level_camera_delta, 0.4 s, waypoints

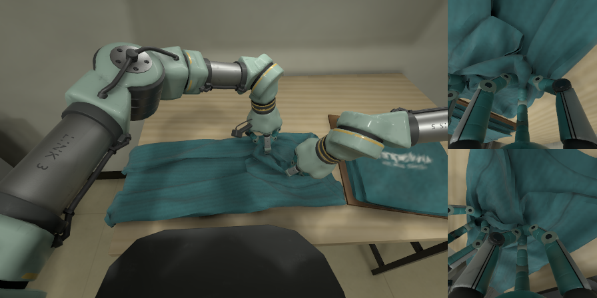R 190 489 334, -18 93 33, 2 34 -94, 0, tips 0 -3 147, 7 3 148, -6 3 148. L 126 499 432, 17 98 1, -88 15 46, 17, tips 0 18 146, 13 -8 147, -14 -8 147. Base. Head -3 50. Camera 538, 0 77 64, 100 0 0

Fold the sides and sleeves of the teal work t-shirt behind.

R500500500500500500557t500533473i460477458m542476455 L500500500500500500484t500492500i492505500m508505500 B500500500 E501500
